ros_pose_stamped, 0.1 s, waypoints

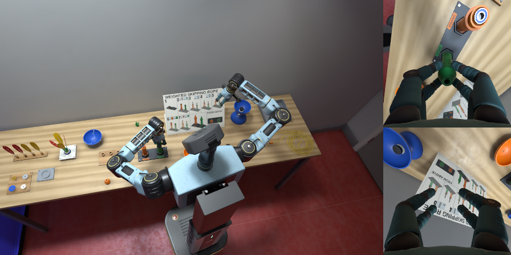R 492 -346 322, 24 10 -97, -39 92 0, 42, tips 19 -29 131, 19 29 131, -19 29 131, -19 -29 131. L 446 103 140, 1 -1 -100, 97 24 0, 14, tips 18 15 131, 19 -15 131, -19 -15 131, -19 15 131. Base. Camera -336 275 1541, 49 -25 -84, -39 -92 4
right_pose: {position: {x: 0.4922, y: -0.3458, z: 0.3216}, orientation: {x: -0.198, y: 0.971, z: 0.024, w: 0.130}}
right_gripper: {position: 0.0419}
right_thumb: {thumb_x: 0.0189, thumb_y: -0.0289, thumb_z: 0.1313}
right_index: {index_x: 0.0186, index_y: 0.0292, index_z: 0.1309}
right_middle: {middle_x: -0.0186, middle_y: 0.0289, middle_z: 0.1307}
right_ring: {ring_x: -0.0186, ring_y: -0.0293, ring_z: 0.1306}
left_pose: {position: {x: 0.4460, y: 0.1034, z: 0.1398}, orientation: {x: 0.617, y: 0.787, z: -0.001, w: 0.005}}
left_gripper: {position: 0.0137}
left_thumb: {thumb_x: 0.0183, thumb_y: 0.0148, thumb_z: 0.1306}
left_index: {index_x: 0.0186, index_y: -0.0151, index_z: 0.1312}
left_middle: {middle_x: -0.0186, middle_y: -0.0148, middle_z: 0.1309}
left_ring: {ring_x: -0.0186, ring_y: 0.0147, ring_z: 0.1311}
base: {forward: 0.0000, left: 0.0000, turn_left: 0.000}

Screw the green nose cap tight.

right_pose: {position: {x: 0.4923, y: -0.3462, z: 0.3215}, orientation: {x: -0.201, y: 0.971, z: 0.030, w: 0.128}}
right_gripper: {position: 0.0417}
right_index: {index_x: 0.0186, index_y: 0.0290, index_z: 0.1308}
right_middle: {middle_x: -0.0186, middle_y: 0.0287, middle_z: 0.1307}
right_ring: {ring_x: -0.0186, ring_y: -0.0284, ring_z: 0.1307}
left_pose: {position: {x: 0.4457, y: 0.1037, z: 0.1397}, orientation: {x: 0.947, y: 0.320, z: 0.000, w: 0.002}}
left_gripper: {position: 0.0127}
left_thumb: {thumb_x: 0.0180, thumb_y: 0.0146, thumb_z: 0.1304}
left_index: {index_x: 0.0186, index_y: -0.0142, index_z: 0.1309}
left_middle: {middle_x: -0.0186, middle_y: -0.0141, middle_z: 0.1304}
left_ring: {ring_x: -0.0186, ring_y: 0.0141, ring_z: 0.1312}
base: {forward: 0.0002, left: 0.0004, turn_left: 0.000}
